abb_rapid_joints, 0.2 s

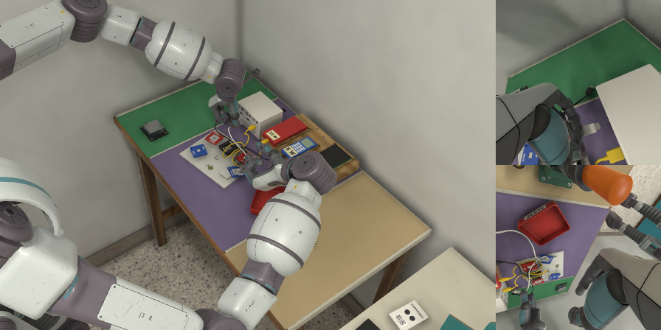R joints 46 28 -30 88 -82 88 -21, 678 -26 212, 22 97 -6, -65 10 -76, 12, tips 21 35 153, 23 81 155, 9 54 93. L joints 94 32 -114 72 -99 75 -34, 780 247 44, 9 -33 -94, 17 -92 34, 0, tips 26 -49 134, 30 -66 136, 9 -56 79. Torso joints 552. Base. Camera 87 -815 1234, 40 55 -74, 82 -58 1
T_ROB_R: MoveAbsJ [45.9,27.8,-29.9,87.9,-81.8,88.5,-21.1], vmax, fine, tool0;
T_ROB_R: g_MoveTo 12.2;
T_ROB_R: Set_thumb [20.9,35.1,153.0];
T_ROB_R: Set_index [22.9,81.3,155.1];
T_ROB_R: Set_middle [8.8,54.1,92.9];
T_ROB_L: MoveAbsJ [93.9,31.7,-113.9,71.8,-99.3,74.9,-33.5], vmax, fine, tool0;
T_ROB_L: g_MoveTo 0.0;
T_ROB_L: Set_thumb [25.5,-49.4,133.5];
T_ROB_L: Set_index [29.9,-65.5,136.4];
T_ROB_L: Set_middle [8.6,-56.2,78.6];
Set_torso [551.9];
Set_base [0.0,0.0,0.0];

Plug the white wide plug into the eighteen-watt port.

T_ROB_R: MoveAbsJ [45.8,27.8,-29.9,87.9,-81.8,88.4,-21.2], vmax, fine, tool0;
T_ROB_R: g_MoveTo 12.3;
T_ROB_R: Set_thumb [21.0,35.1,153.0];
T_ROB_R: Set_index [22.8,81.6,154.9];
T_ROB_R: Set_middle [8.7,54.1,93.1];
T_ROB_L: MoveAbsJ [93.5,31.3,-114.0,71.1,-99.6,74.5,-33.7], vmax, fine, tool0;
T_ROB_L: g_MoveTo 0.1;
T_ROB_L: Set_thumb [25.8,-61.5,126.8];
T_ROB_L: Set_index [30.0,-53.0,127.9];
T_ROB_L: Set_middle [8.6,-55.8,78.9];
Set_base [0.1,0.0,0.0];
